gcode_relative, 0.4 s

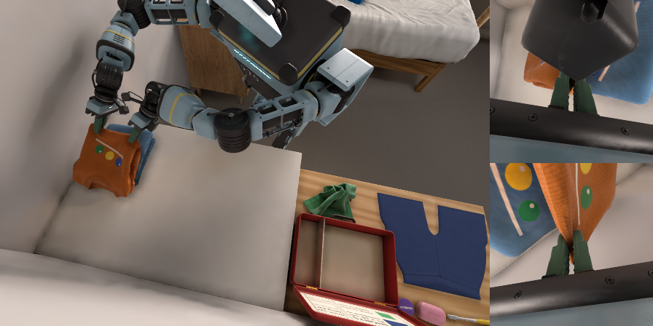R 651 -284 136, 64 7 -77, 67 45 59, 8. L 580 -167 136, 70 -10 -70, -67 -45 -60, 8. Base. Camera 632 430 915, -33 -29 -90, -73 68 5

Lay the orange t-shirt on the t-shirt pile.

T1 G91 G1 X-14.4 Y-10.4 Z-16.1 A-0.1 B0.5 C0.0 S7.6
T2 G91 G1 X-14.5 Y-10.7 Z-15.3 A-0.1 B0.5 C0.0 S8.0
